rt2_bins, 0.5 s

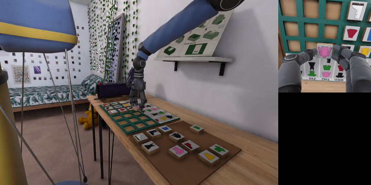R 502 -157 813, 0 0 -100, 16 99 0, 44, tips 0 -34 176, 15 33 178, -15 33 178. Camera -17 -719 1083, 66 71 -23, 74 -68 4

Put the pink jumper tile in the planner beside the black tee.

0 135 140 113 128 128 128 206 128 128 128 128 128 128 128 128 128
